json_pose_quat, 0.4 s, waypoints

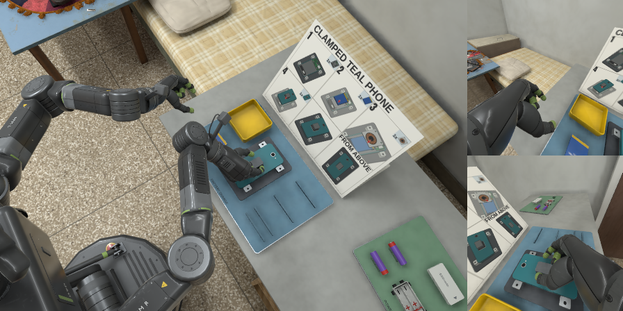R 667 13 69, 67 0 -74, 0 -100 0, 21, tips 15 21 125, 15 72 126, 6 43 74, -10 40 66, -21 39 60. L 601 255 130, 52 -38 -77, -58 -82 1, 32, tips 15 -14 124, 15 -79 125, 6 -44 75, -10 -40 66, -21 -39 60. Base. Camera 413 -246 1013, 21 30 -93, 84 -54 1
{"right": {"position": [0.667, 0.013, 0.069], "rotation": [0.001, 0.933, -0.001, 0.360], "gripper": 0.021, "thumb": [0.015, 0.021, 0.125], "index": [0.015, 0.072, 0.126], "middle": [0.006, 0.043, 0.074], "ring": [-0.010, 0.040, 0.066], "little": [-0.021, 0.039, 0.060]}, "left": {"position": [0.601, 0.255, 0.130], "rotation": [0.106, 0.895, -0.285, 0.325], "gripper": 0.032, "thumb": [0.015, -0.014, 0.124], "index": [0.015, -0.079, 0.125], "middle": [0.006, -0.044, 0.075], "ring": [-0.010, -0.040, 0.066], "little": [-0.021, -0.039, 0.060]}, "base": [0.000, 0.000, 0.000]}

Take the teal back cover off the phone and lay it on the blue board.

{"right": {"position": [0.665, 0.012, 0.048], "rotation": [0.000, 0.933, -0.002, 0.359], "index": [0.014, 0.072, 0.126]}, "left": {"thumb": [0.014, -0.014, 0.124], "middle": [0.006, -0.044, 0.074], "ring": [-0.010, -0.041, 0.066], "little": [-0.020, -0.039, 0.060]}}
